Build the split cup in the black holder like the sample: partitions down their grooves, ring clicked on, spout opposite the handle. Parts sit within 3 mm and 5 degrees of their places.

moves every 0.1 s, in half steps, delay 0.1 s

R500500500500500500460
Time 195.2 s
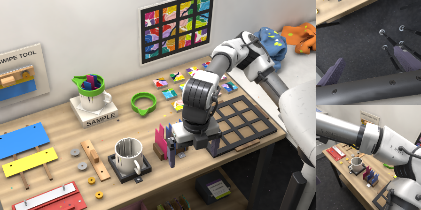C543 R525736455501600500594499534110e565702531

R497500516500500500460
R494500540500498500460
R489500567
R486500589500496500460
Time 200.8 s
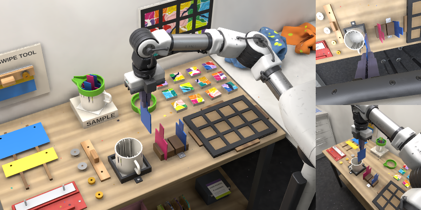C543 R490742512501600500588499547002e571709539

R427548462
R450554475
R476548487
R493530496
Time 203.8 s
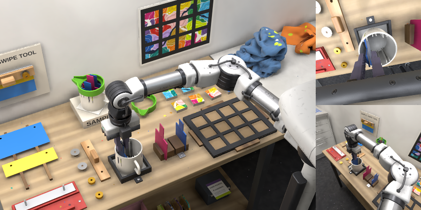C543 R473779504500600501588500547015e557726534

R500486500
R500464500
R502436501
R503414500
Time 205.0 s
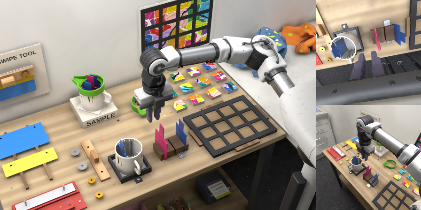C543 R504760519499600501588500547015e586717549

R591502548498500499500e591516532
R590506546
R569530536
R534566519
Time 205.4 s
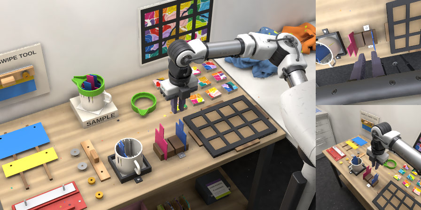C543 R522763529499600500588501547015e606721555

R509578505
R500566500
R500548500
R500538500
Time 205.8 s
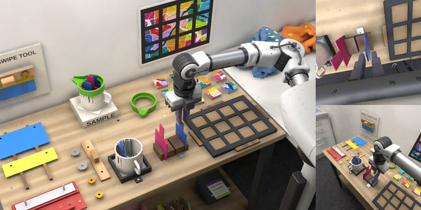C543 R523777529500600500588500547015e607728557

R500526500
R500512500
hold
R500500500
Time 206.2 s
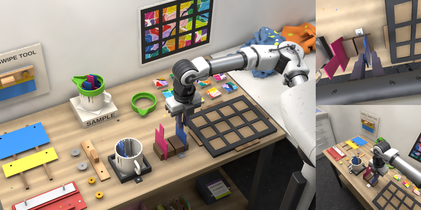C543 R523781529500600500588500547015e607730557

hold
R499500502500500500495
hold
R500500500500500500495
R500500500500500500496
R500500500500500500497
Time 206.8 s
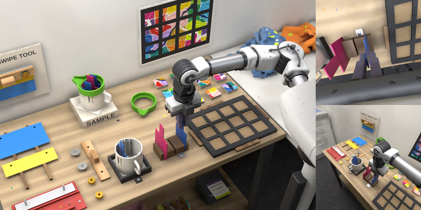C543 R523781530500600500588500547010e607730557

hold
hold
hold
R500500500500500500497
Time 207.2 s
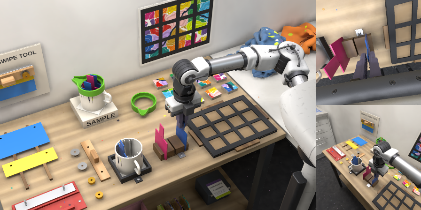C543 R523781530500600500588500547003e607730557

hold
R500488500
R500468500
R500440500
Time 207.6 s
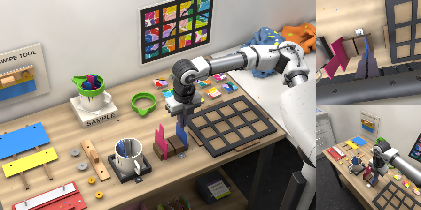C543 R523780530500600500588500547002e607729557

R500414500500500500504
R501400498
R500394500
R491396495
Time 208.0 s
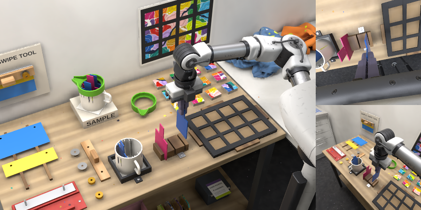C543 R523760530500600500588500547002e606718555

R473402485
R450424472
R425454461
R409478452
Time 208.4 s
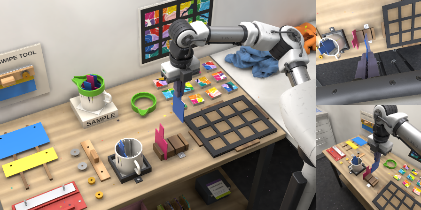C543 R515741525500600500588500547002e594708549

R403492450
R404506448
R406518450
R418536457
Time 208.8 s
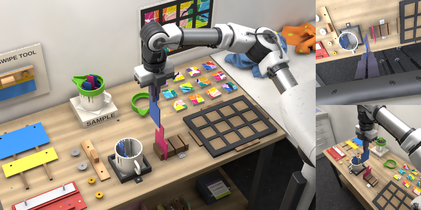C543 R494740514500600500588500547002e573707539

R441560470
R466566484500500500500
R486554495
R496532499
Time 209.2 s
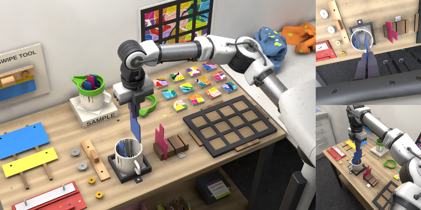C543 R483751509501600500588500547002e565713537

R502514501
hold
R500500500
hold
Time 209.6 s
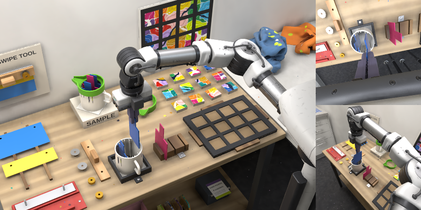C543 R483754509500600500588500547002e566714537

R501506498
R501514498
R500520500502500501500
R497522500
R498528499
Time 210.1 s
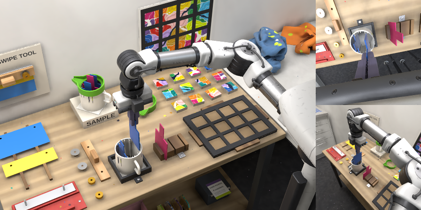C543 R483757509500600500588500547002e566715538

R500540500
R500550500
R500556500
R500558500
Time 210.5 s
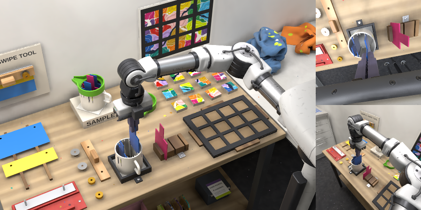C543 R483767509500600500588500547002e566720540

R500558500
R500548500
R500532500
R500516500
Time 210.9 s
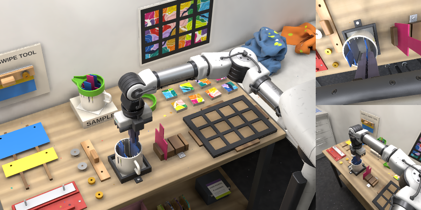C543 R483778509500600500588500547002e566725541

hold
hold
hold
R500500500500500500513
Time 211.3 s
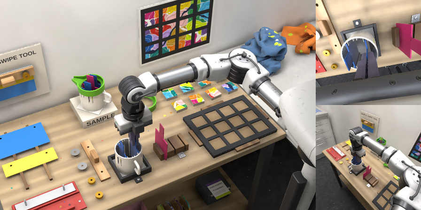C543 R483779509500600500588500547002e566725541

hold
hold
hold
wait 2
R500486500
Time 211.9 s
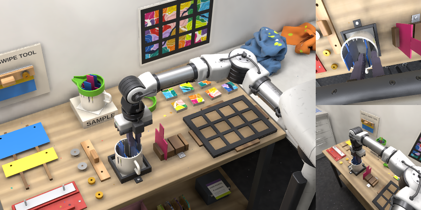C543 R483779509500600500588500547015e566725541

R500462500
R503436503
R507416504
R529426515
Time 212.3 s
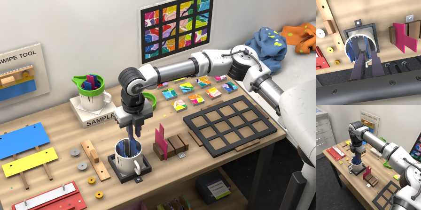C543 R484767509500600500588500547015e567719540

R563460531
R585490545
R591502550498502499500
R572522539
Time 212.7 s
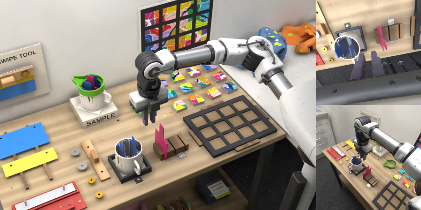C543 R500762518500600500588500547015e583717548

R538552520
R512562505
R502550501
R500530500
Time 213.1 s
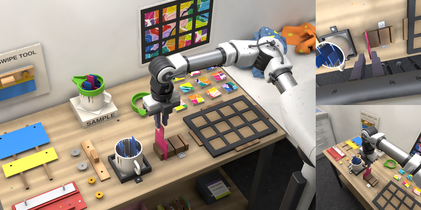C543 R505773520500600500588500547015e588722552

hold
R500502500
R500500500
hold
R500500500500500500495
hold
R500500500500500500495
hold
